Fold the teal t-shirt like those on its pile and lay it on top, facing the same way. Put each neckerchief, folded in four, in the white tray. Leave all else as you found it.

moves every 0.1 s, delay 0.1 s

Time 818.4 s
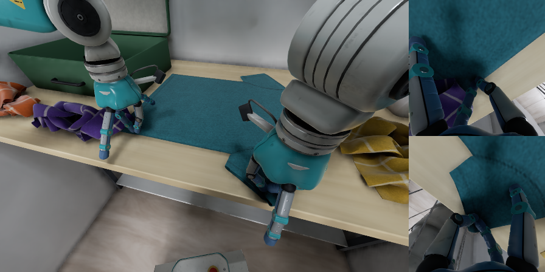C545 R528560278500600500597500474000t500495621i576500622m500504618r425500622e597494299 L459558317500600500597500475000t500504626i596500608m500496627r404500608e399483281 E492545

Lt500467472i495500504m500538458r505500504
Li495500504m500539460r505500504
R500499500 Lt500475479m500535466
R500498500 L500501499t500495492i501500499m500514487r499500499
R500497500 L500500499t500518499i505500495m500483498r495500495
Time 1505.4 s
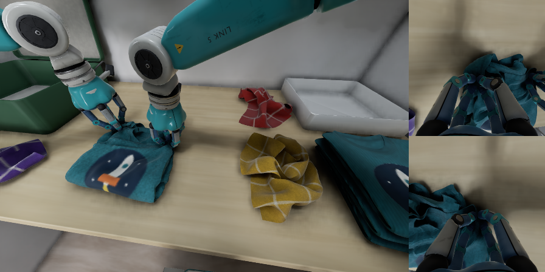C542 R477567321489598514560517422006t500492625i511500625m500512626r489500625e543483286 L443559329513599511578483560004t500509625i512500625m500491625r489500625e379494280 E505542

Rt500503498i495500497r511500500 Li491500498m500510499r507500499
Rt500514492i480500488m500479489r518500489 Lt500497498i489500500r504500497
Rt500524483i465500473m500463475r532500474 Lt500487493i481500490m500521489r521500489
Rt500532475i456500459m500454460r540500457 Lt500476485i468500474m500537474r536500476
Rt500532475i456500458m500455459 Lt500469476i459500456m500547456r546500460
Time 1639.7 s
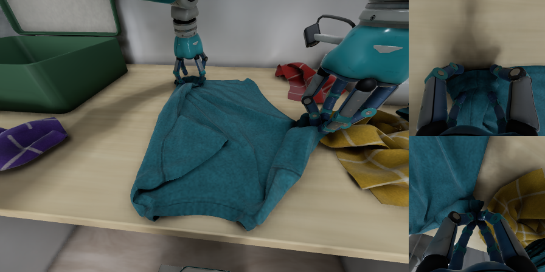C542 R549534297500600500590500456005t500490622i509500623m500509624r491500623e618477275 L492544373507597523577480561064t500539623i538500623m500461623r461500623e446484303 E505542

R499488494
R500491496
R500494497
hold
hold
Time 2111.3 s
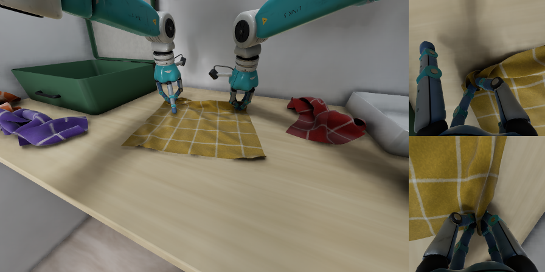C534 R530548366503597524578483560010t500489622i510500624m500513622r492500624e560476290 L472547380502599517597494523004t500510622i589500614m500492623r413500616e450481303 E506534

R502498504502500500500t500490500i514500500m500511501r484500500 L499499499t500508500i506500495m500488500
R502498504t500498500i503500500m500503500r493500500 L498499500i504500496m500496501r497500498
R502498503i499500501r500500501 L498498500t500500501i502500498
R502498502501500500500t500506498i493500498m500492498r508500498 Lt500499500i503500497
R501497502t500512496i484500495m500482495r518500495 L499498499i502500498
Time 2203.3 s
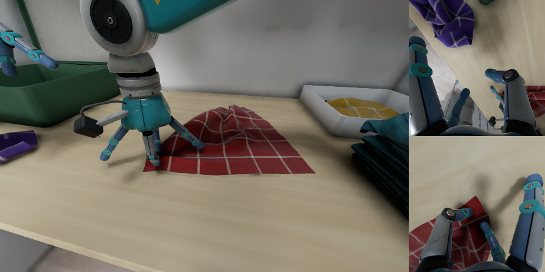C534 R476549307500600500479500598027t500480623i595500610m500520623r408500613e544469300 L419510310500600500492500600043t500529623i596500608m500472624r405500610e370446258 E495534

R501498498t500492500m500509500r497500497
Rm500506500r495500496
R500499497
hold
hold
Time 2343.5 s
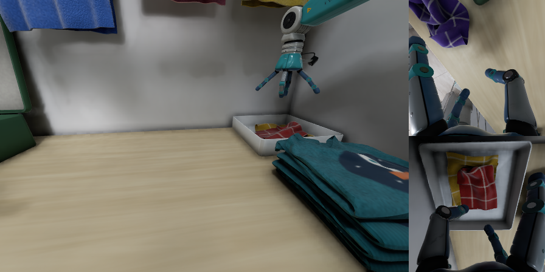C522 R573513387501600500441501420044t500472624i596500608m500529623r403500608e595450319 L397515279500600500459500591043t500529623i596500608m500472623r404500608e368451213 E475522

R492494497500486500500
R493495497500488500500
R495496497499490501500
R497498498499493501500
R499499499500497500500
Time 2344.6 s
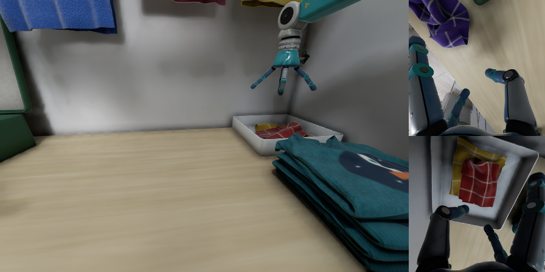C522 R570512386500600500459500409040t500474623i596500608m500527623r404500608e594449318 L397515279500600500459500591043t500529623i596500608m500472623r404500608e368451213 E475522

R511508501501512499500t500498501m500501501
R512510501501514499500r499500499
R514512501500516499500r497500497
R514512501500517499500r497500497
R513513501501517499500m500501500r497500497
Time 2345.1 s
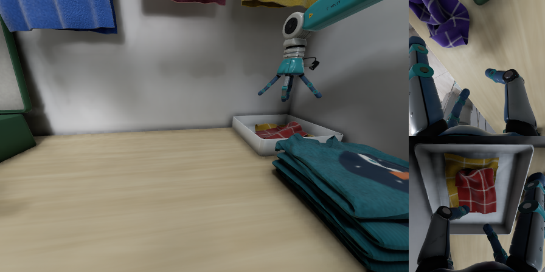C522 R576518387502600500437501422039t500474623i596500609m500526623r406500611e596451318 L397515279500600500459500591043t500529623i596500608m500472623r404500608e368451213 E475522

R512513501501516499500r498500498
R512513501501516500500t500501500m500499500r497500497
R511513501501516500500t500505498i499500501m500493498r498500498
R511513500500516499500t500502500i500500499m500498500r497500497
R511513500500516499500t500504499i499500500m500495499r497500497e498505502
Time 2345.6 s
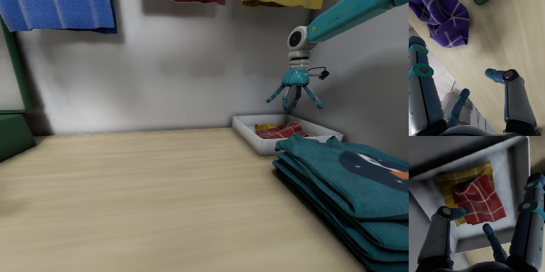C522 R582526388503600500416503445034t500476622i596500609m500523622r407500612e598455319 L397515279500600500459500591043t500529623i596500608m500472623r404500608e368451213 E475522

R511514500501517499500t500499501i501500499m500502501e498503502
R510513500501516499500i503500497e501506500
R509514499501516499500i503500497r494500495e502508500
R507516499501515500500i503500497e500507501
R505517499501513500500i502500498r497500497
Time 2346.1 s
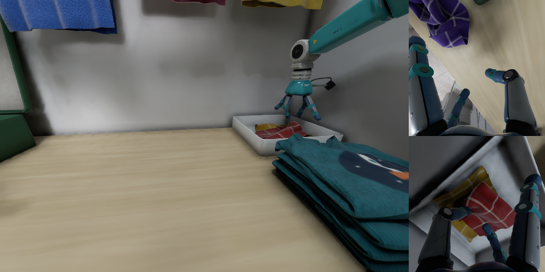C522 R588535388505600500404505474035t500476623i594500611m500524623r406500611e597458319 L397515279500600500459500591043t500529623i596500608m500472623r404500608e368451213 E475522

R502518499i502500498r498500498
R501520499500502500500
R501519500i502500498r498500498
R501518499i502500498r497500497
R500515499i502500498
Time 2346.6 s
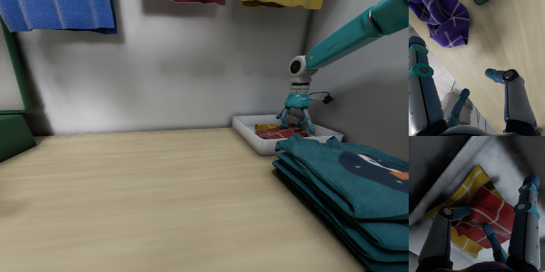C522 R589546388505600500402505483035t500476623i593500612m500524623r406500610e596464321 L397515279500600500459500591043t500529623i596500608m500472623r404500608e368451213 E475522

R500510499i502500498
R501505499i502500498r498500498
Ri502500498
Rr497500497
hold
R500498500i504500497m500501500
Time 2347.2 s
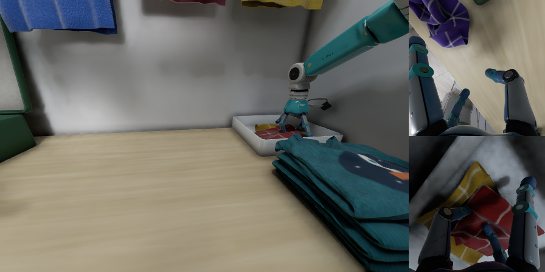C522 R589550388505600500402505483035t500476623i590500614m500524623r406500610e595467322 L397515279500600500459500591043t500529623i596500608m500472623r404500608e368451213 E475522

R500493500
R500486499
R501479499i503500497
R500474499t500498500i503500497m500502500
R500473499500498500500i503500497
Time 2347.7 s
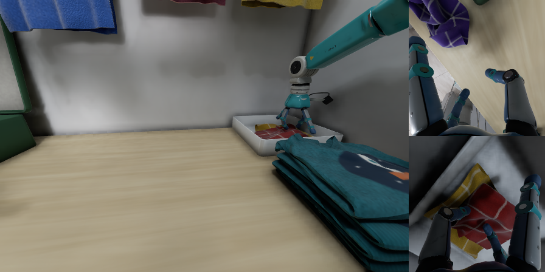C522 R589544388505600500402505483036t500476623i593500611m500525623r406500610e596464321 L397515279500600500459500591043t500529623i596500608m500472623r404500608e368451213 E475522

R499474499500495500500t500498500
R498475499500490500500
R496478499499486500500
R494480500499484501500
R492481500499484501500
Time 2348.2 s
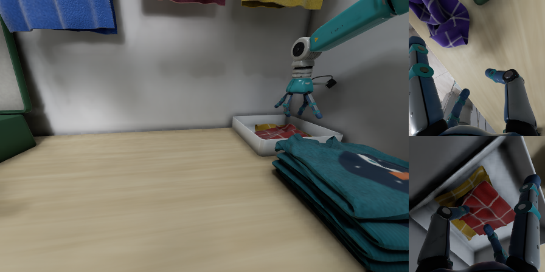C522 R587531388505600500406505466040t500473623i593500611m500527623r406500610e598457319 L397515279500600500459500591043t500529623i596500608m500472623r404500608e368451213 E475522

R491482499499485500500
R491484499499485500500t500498500m500502500
R492486499499484501500
R494487499500484501500
R495487498500484501500
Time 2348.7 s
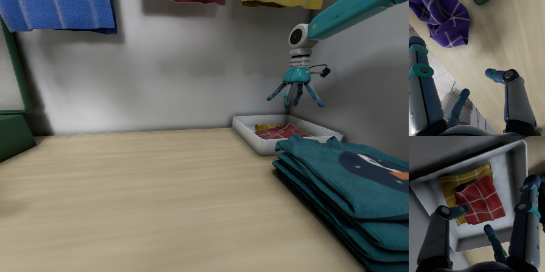C522 R583523388504600500420503440043t500472623i593500611m500528623r406500610e597454319 L397515279500600500459500591043t500529623i596500608m500472623r404500608e368451213 E475522

R495488498500484500500
R495488499500485500500
R495488499499485501500
R496489498499485501500
R496490498500484501500
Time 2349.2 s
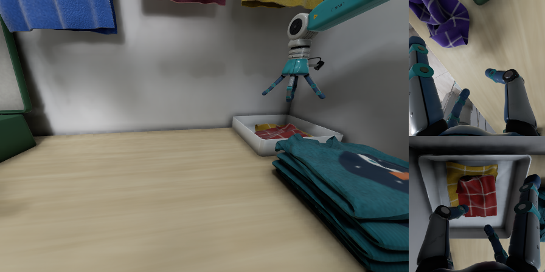C522 R580517387502600500442501419044t500471623i593500611m500529623r406500610e597452318 L397515279500600500459500591043t500529623i596500608m500472623r404500608e368451213 E475522

R496490498500484501500
R496491499500485500500
R497492499500485500500
R496493499500484501500
R497494499499485501500e497497499
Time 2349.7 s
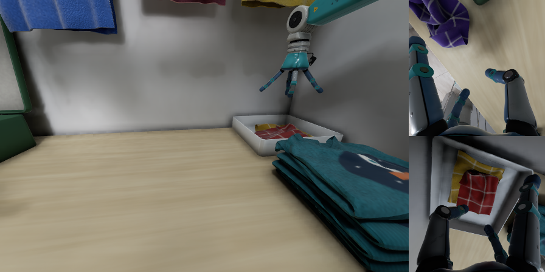C522 R577513387501600500468501405044t500471623i593500611m500529623r406500610e598451318 L397515279500600500459500591043t500529623i596500608m500472623r404500608e368451213 E475522

R498495499499488501500
R498495499500491500500
R499497499500493500500
hold
hold
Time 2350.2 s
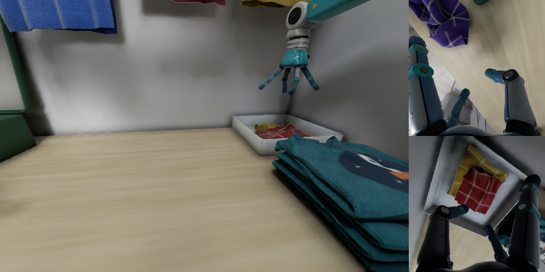C522 R576511387500600500487500401044t500471623i593500611m500529623r406500610e597450318 L397515279500600500459500591043t500529623i596500608m500472623r404500608e368451213 E475522

R498498498500497500500
R496498497500494500500
R493496496500490500500
R491495496501488500500
R488495494501486500500
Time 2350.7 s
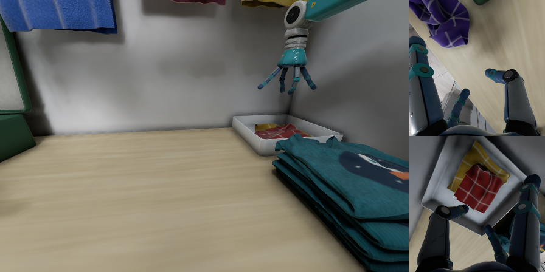C522 R574510386501600499499499400044t500471623i593500611m500529623r406500610e597449318 L397515279500600500459500591043t500529623i596500608m500472623r404500608e368451213 E475522

R486495493500484500500
R485495492500483500500
R485496491500483500500
R485496490500484501500
R484496490500484501500
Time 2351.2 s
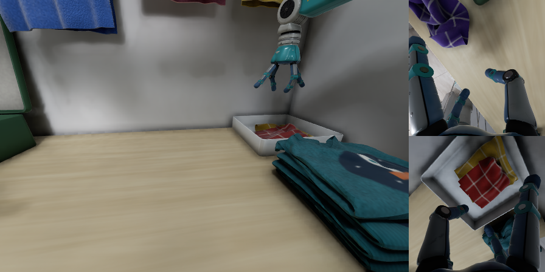C522 R566509382501600500529500404044t500471623i593500611m500529623r406500610e597448317 L397515279500600500459500591043t500529623i596500608m500472623r404500608e368451213 E475522

R483496489500484500500
R482497489500484500500
R482497488500483500500
R481497488500483500500
R481498488500484500500
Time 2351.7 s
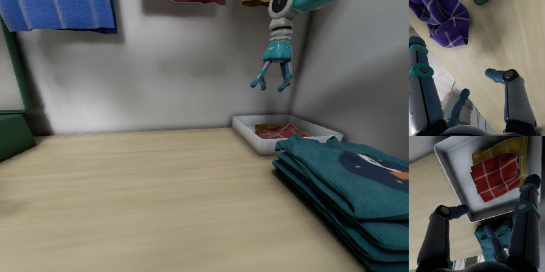C522 R556508376500600500558500418044t500471623i593500611m500529623r406500610e597446316 L397515279500600500459500591043t500529623i596500608m500472623r404500608e368451213 E475522

R481498487500484500500e495494500
R480498486500484500500
R479498486500484500500
R479499485500483500500
R479499484500483500500
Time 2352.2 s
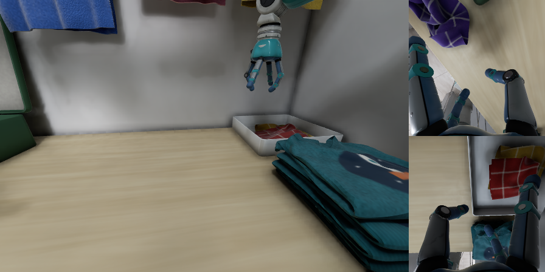C522 R545508370501600500580500440044t500471623i593500611m500529623r406500610e594444317 L397515279500600500459500591043t500529623i596500608m500472623r404500608e368451213 E475522

R477499483500484500500
R476499482500484500500
R476499481499483500500
R475499480499483501500
R474499479500484501500
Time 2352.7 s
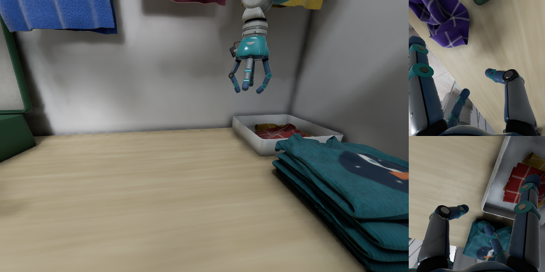C522 R531508360501600499595499468044t500471623i593500611m500529623r406500610e590443318 L397515279500600500459500591043t500529623i596500608m500472623r404500608e368451213 E475522

R474500478500484500500
R474500477500484500500
R473501476500484500500e484495502
R472501475500484500500
R471501475500484500500
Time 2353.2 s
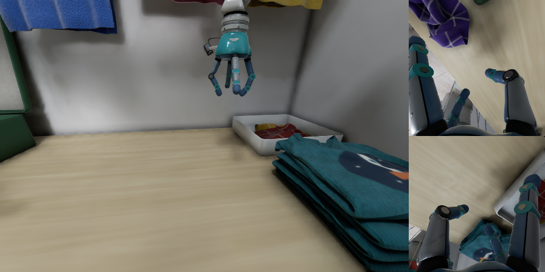C522 R516509348501600500600499499044t500471623i593500611m500529623r406500610e583442319 L397515279500600500459500591043t500529623i596500608m500472623r404500608e368451213 E475522

R473501477500485501500
R477501479500486500500
R482500483500489500500
R487499487500493500500
R493499493
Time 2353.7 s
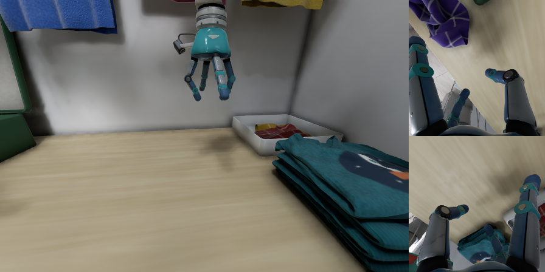C522 R504510337501600500597500524044t500471623i593500611m500529623r406500610e574442321 L397515279500600500459500591043t500529623i596500608m500472623r404500608e368451213 E475522

hold
hold
hold
E507500
E528502
E558505
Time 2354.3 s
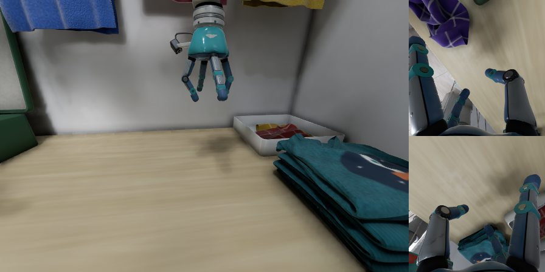C522 R504510336501600500597500523044t500471623i593500611m500529623r406500610e573442320 L398515281500600500460500592043t500529623i596500608m500472623r404500608e368451215 E476522

E591508
E619511
E637513
E643513
R500499499500499500500 E636513
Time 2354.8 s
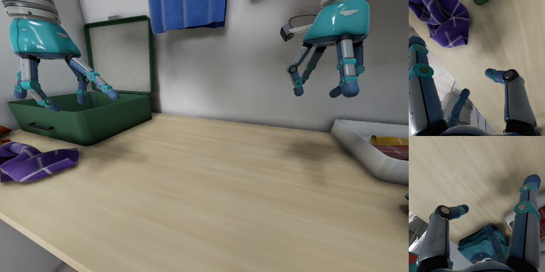C525 R562509317500600500595500468044t500471623i593500611m500529623r406500610e612441267 L442514327500600500515500599043t500529623i596500608m500472623r404500608e382450287 E508525

E618511
E590508
E555505
hold
hold
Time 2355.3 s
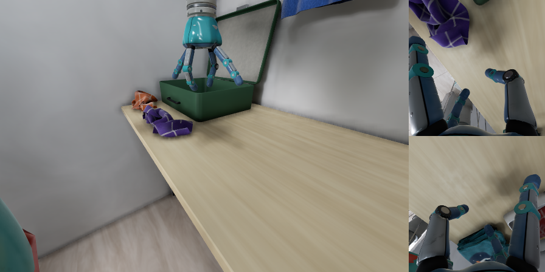C528 R600508274500600499566500425044t500471623i593500611m500529623r406500610e617440205 L502513343500600500563500577043t500529623i596500608m500472623r404500608e430449339 E539528

hold
hold
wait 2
L494499503500499500500
L487500508
L480502512500499500500
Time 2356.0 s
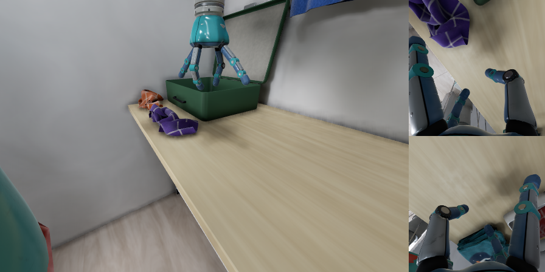C528 R600508272500600499564500423044t500471623i593500611m500529623r406500610e616440202 L503513344500600500564500577043t500529623i596500608m500472623r404500608e431449341 E540528

L475503515500498500500
L471503518500497500500
L469503521500497500500
L467504521500498500500
L468504520500498500500
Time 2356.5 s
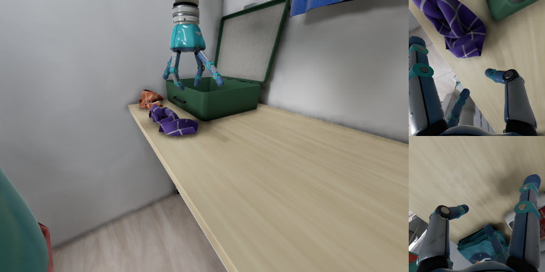C528 R600508272500600499564500423044t500471623i593500611m500529623r406500610e617440202 L490515353500600500561500579043t500529623i596500608m500472623r404500608e419450338 E540528

L470503519500498500500
L473502517500498500500
L479502513500498501500
L485501509
L492500504501499500500
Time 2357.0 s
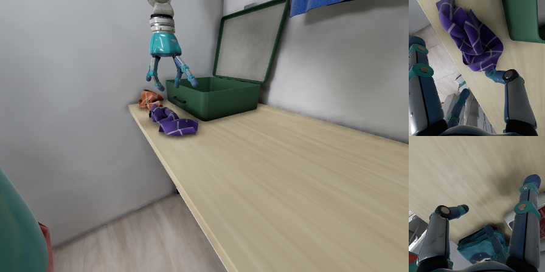C528 R600508272500600499564500423044t500471623i593500611m500529623r406500610e617440202 L475517363500600500558500581043t500529623i596500608m500472623r404500608e409451334 E540528

hold
hold
hold
hold
L497498505500498500500
L493498512500495500500
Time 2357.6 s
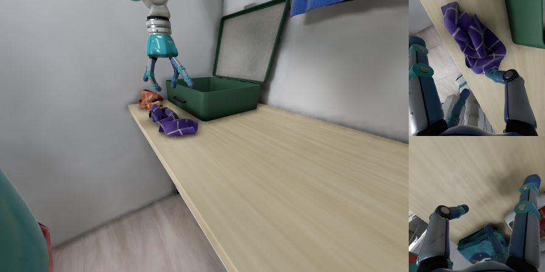C528 R601508272500600499564500423044t500471623i593500611m500529623r406500610e617440202 L473518365500600500558500582043t500529623i596500608m500472623r404500608e408451334 E540528

L489499519500492500500
L486499523500490500500e501498500
L483499527500489500500
L482498530500488500500
L482499529500488500500
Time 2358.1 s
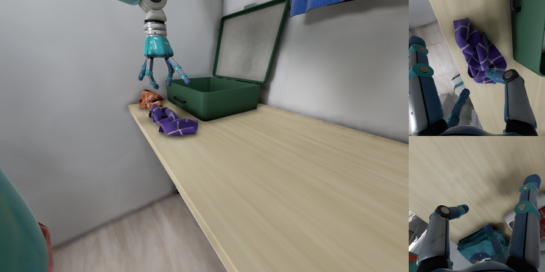C528 R600508272500600499564500423044t500471623i593500611m500529623r406500610e617440202 L467517376500600500544500590043t500529623i596500608m500472623r404500608e408451334 E540528

L484499526501489500500
L488498520501491500500
L492498514500494500500
L495498507
hold
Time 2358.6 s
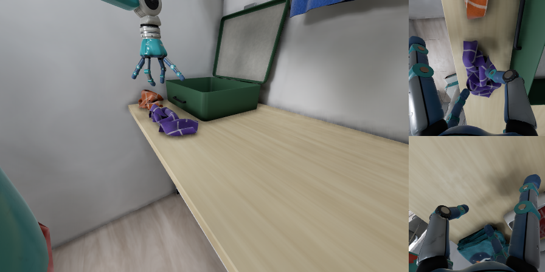C528 R600508272500600499564500423044t500471623i593500611m500529623r406500610e617440202 L460517389500600500527500596043t500529623i596500608m500472623r404500608e411453336 E540528

hold
hold
L499499500500497500500t500503500m500497500
L497500501500493500500
L495501502500490500500
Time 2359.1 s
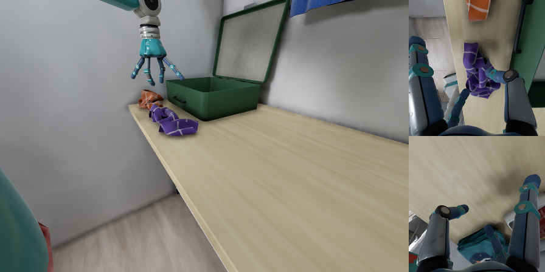C528 R601508272500600499564500423044t500471623i593500611m500529623r406500610e617440202 L459517390500600500523500597046t500530623i596500608m500470623r404500608e411453336 E540528

L494503503501488500500
L494505503501486500500m500499500
L493507504500484500500
L492509504500483500500
L492511504500483500500
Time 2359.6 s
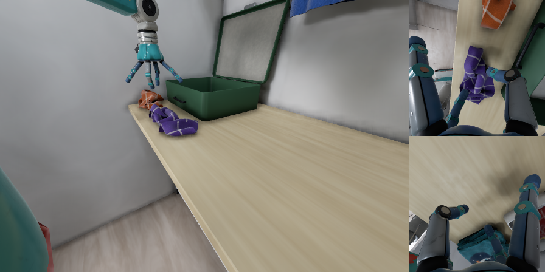C528 R600508272500600499564500423044t500471623i593500611m500529623r406500610e617440202 L456521392500600500497500600050t500532623i596500608m500468623r404500608e411454336 E540528

L492512503500483500500
L492513503500484500500
L492515503500484500500
L492516504500484500500
L493516504501485500500
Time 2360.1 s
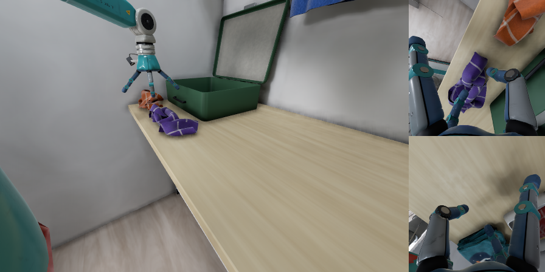C528 R600508272500600499564500423044t500471623i593500611m500529623r406500610e617440202 L452529394500600500466500594050t500532623i596500608m500468623r404500608e411457337 E540528

L493517502501486500500
L494515501500489500500
L496511501500493500500
hold
L499500499500499500500
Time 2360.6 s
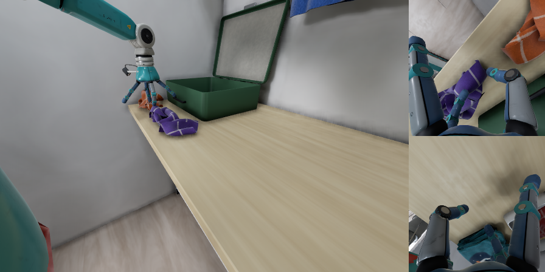C528 R600508272500600499564500423044t500471623i593500611m500529623r406500610e617440202 L449537395500600500448500585050t500532623i596500608m500468623r404500608e412460337 E540528

hold
hold
L500501499t500497500m500503500
L501504498500501499500t500494498i499500501m500507498r501500501
L502507496t500498500i500500501m500503500r500500501
L502509495500502500500t500495498i499500501m500507498r501500501
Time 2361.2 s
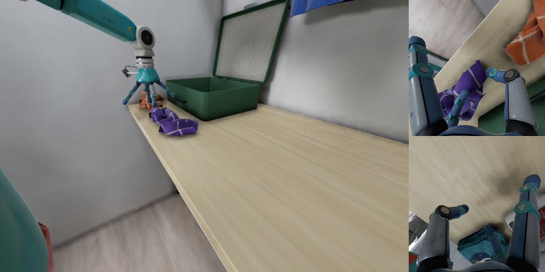C528 R601508272500600499564500423044t500471623i593500611m500529623r406500610e617440202 L449539395500600500448500585044t500529623i596500608m500471623r404500608e412461338 E540528

L502511496t500501501i499500500m500499501r501500500e503501501
L501513497500502500500i500500499m500498501r500500499
L501513497i503500498r498500498
L500514498r498500498
L500512499i503500497
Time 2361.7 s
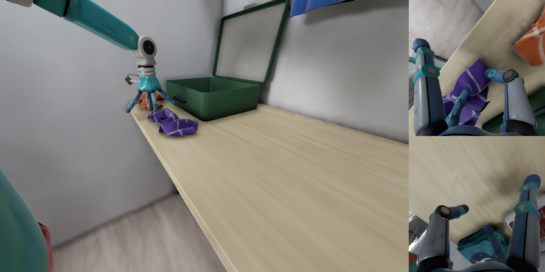C528 R601508272500600499564500423044t500471623i593500611m500529623r406500610e617440202 L450546393500600500450500587042t500528623i594500611m500472623r407500611e413463338 E540528

L500511499i501500499
L500509499r498500498
L500506499r498500498
L500502499m500499500r498500498
Lr498500498
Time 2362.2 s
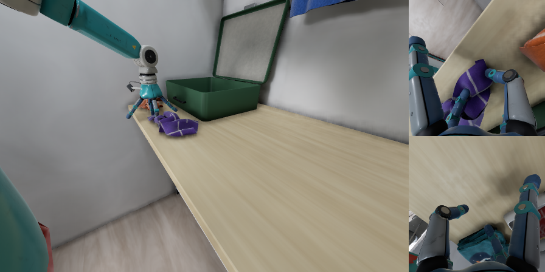C528 R600508272500600499564500423044t500471623i593500611m500529623r406500610e617440202 L451552393500600500450500587042t500528623i597500608m500473623r409500613e414466339 E540528

Lm500497501
hold
Lr496500497
Lt500495500m500502501r494500494
Lm500503501
Lt500494500m500503501
Lt500494500m500504501
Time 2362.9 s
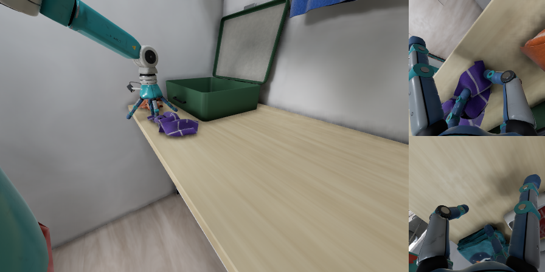C528 R600508272500600499564500423044t500471623i593500611m500529623r406500610e617440203 L451552393500600500450501587036t500524623i596500608m500475623r407500612e414466339 E540528

Lt500494500m500504501
Lt500494499m500505500
Lt500494500m500505500
Lt500495500m500505500
Lt500495500m500505500
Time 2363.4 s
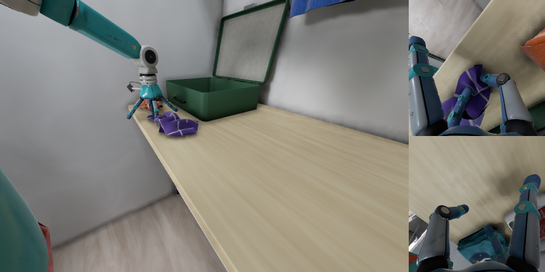C528 R600508272500600499564500423044t500471623i593500611m500529623r406500610e617440202 L451552393500600500450501587023t500516623i596500608m500480623r407500612e414466339 E540528

Lt500494500m500505500
Lt500494500m500505500
Lt500494500m500505500
Lt500494499m500505500
Lt500493499m500506500
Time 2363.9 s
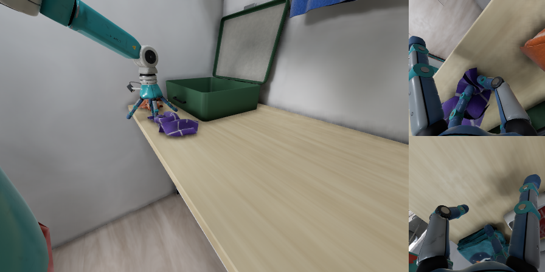C528 R600508272500600499564500423044t500471623i593500611m500529623r406500610e617440202 L451552393500600500450500587010t500509624i596500608m500485624r407500612e414466339 E540528

Lt500493499m500506499
Lt500493499m500502499
Lt500489493i498500502m500515492r497500497
Lt500479485i495500504m500530480r499500499
Lt500473476i495500504m500539467r502500502
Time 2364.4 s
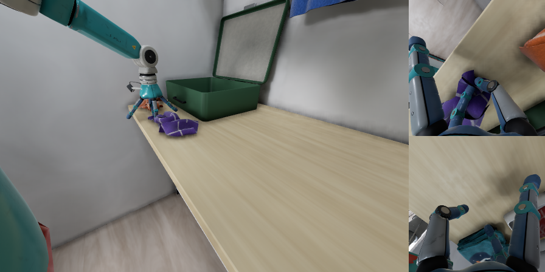C528 R600508272500600499564500423044t500471623i593500611m500529623r406500610e617440202 L451552393500600500450500587002t500504624i596500609m500488623r408500612e414466339 E540528

Li495500504r504500503
Li495500504r504500503
Li495500504r504500503
Li494500504r504500503
Li494500504
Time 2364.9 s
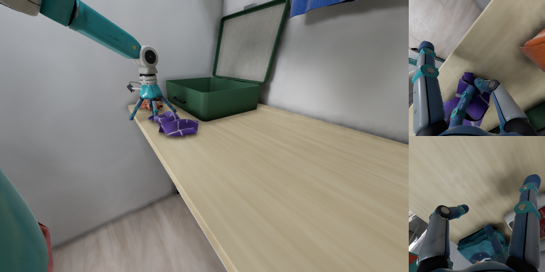C528 R600508272500600499564500423044t500471623i593500611m500529623r406500610e617440202 L451552393500600500450500587000t500503623i588500615m500490622r413500616e414466339 E540528

Li494500504r502500501
Li494500503
Li496500502
hold
Li497500501
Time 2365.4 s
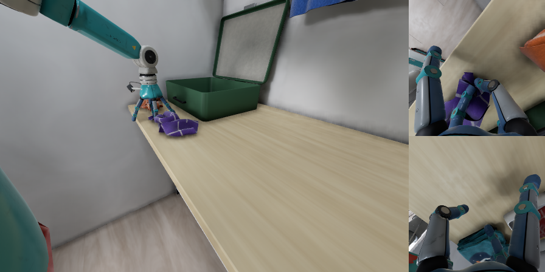C528 R601508272500600499564500423044t500471623i593500611m500529623r406500610e617440202 L451552393500600500450500587000t500503623i579500620m500490622r419500620e414466339 E540528

hold
Li497500501
Li498500501
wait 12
L499497499
L500494498
L500490498
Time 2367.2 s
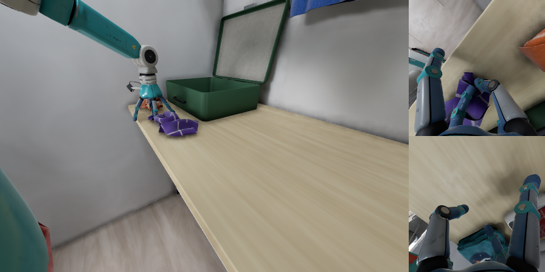C528 R600508272500600499564500423044t500471623i593500611m500529623r406500610e617440202 L450551393500600500450500587000t500503623i576500622m500490622r419500620e414465339 E540528

L500485498
L500482498
L500481498
L501481498
L500482498
